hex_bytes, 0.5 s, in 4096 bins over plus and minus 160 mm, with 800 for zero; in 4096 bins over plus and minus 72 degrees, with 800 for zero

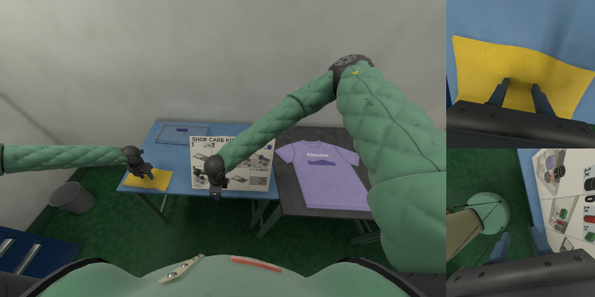R -25 651 302, 0 100 0, 9 0 100, 45. L -441 760 448, 0 100 0, 99 0 -11, 48. Base. Head 0 48. Camera 774, 0 75 66, 100 0 0

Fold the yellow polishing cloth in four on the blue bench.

8008008008008008009687E08008007FE8007FACEA800800800800800
